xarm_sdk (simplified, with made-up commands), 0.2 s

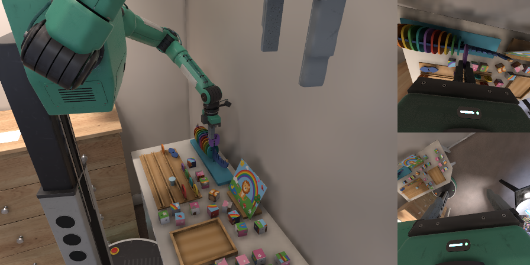R 420 -550 800, 0 0 -100, 0 -100 0, 110. L 461 279 184, 0 0 -100, 25 -97 0, 5. Base. Camera 292 -847 889, 8 85 -52, 99 -11 -2
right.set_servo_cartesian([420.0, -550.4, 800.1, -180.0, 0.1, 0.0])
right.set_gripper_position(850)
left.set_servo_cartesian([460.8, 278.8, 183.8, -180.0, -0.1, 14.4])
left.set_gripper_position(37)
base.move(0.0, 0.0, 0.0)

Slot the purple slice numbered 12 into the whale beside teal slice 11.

right.set_servo_cartesian([420.1, -550.5, 800.0, -179.9, 0.2, 0.0])
left.set_servo_cartesian([461.8, 279.2, 172.9, -179.9, -0.1, 14.4])
left.set_gripper_position(0)
